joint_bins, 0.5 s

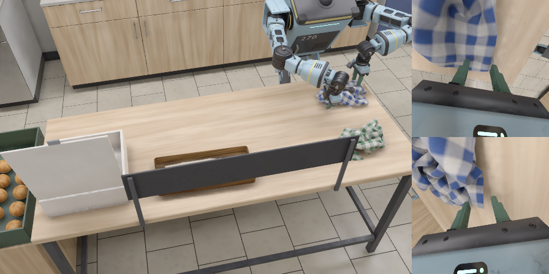R joints 117 17 -91 67 103 -99 -39, 551 -107 36, -34 2 -94, 94 -1 -34, 45. L joints 125 38 -103 124 88 -80 -4, 401 136 24, -1 1 -100, -100 1 1, 44. Torso joints 363. Base. Camera 1960 -990 1386, -69 11 -71, 20 98 -3

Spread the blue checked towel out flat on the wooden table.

128 128 128 127 128 128 128 105 123 127 125 127 122 131 128 103 128 128 128 128
